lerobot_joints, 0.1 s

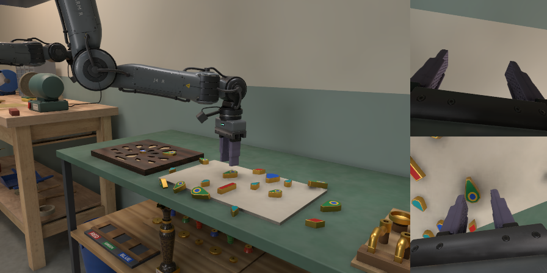R joints 3 1 29 84 -6 -87 -4, 403 -433 58, 0 1 -100, 32 95 1, 39. L joints -40 -6 6 135 -10 -15 -3, 413 246 339, 98 -3 -17, 4 100 4, 94. Torso joints 612. Base. Camera -305 -985 323, 72 66 -21, 68 -74 1
{"right_j1.pos": 2.7, "right_j2.pos": 1.5, "right_j3.pos": 28.5, "right_j4.pos": 83.7, "right_j5.pos": -5.9, "right_j6.pos": -86.8, "right_j7.pos": -4.0, "right_grip.pos": 42, "left_j1.pos": -39.6, "left_j2.pos": -6.0, "left_j3.pos": 5.6, "left_j4.pos": 135.1, "left_j5.pos": -9.8, "left_j6.pos": -15.1, "left_j7.pos": -2.6, "left_grip.pos": 100, "t1.pos": 611.8, "forward.pos": 0.0, "left.pos": 0.0, "turn_left.pos": 0.0}

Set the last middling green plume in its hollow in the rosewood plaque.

{"right_j1.pos": 3.6, "right_j2.pos": 2.2, "right_j3.pos": 30.0, "right_j4.pos": 81.9, "right_j5.pos": -7.0, "right_j6.pos": -86.2, "right_j7.pos": -5.7, "right_grip.pos": 42, "left_j1.pos": -39.6, "left_j2.pos": -6.0, "left_j3.pos": 5.7, "left_j4.pos": 135.1, "left_j5.pos": -9.8, "left_j6.pos": -15.1, "left_j7.pos": -2.6, "left_grip.pos": 100, "t1.pos": 611.8, "forward.pos": 0.1, "left.pos": 0.0, "turn_left.pos": 0.0}
